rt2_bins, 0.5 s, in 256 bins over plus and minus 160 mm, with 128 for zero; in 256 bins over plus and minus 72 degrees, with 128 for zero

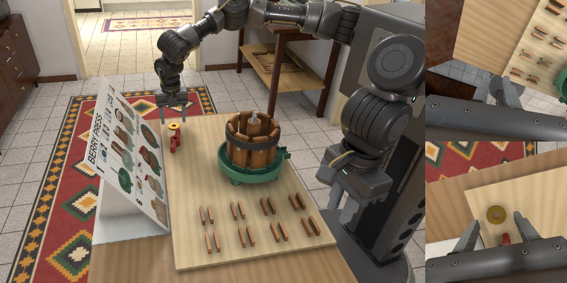R 634 -418 48, 0 0 -100, -99 17 0, 66. L 481 256 217, 0 0 -100, 0 -100 0, 24. Base. Camera 850 540 672, -29 -75 -60, -93 36 1

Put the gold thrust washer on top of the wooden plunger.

0 128 127 112 128 127 127 195 128 128 128 128 128 128 200 128 128 128
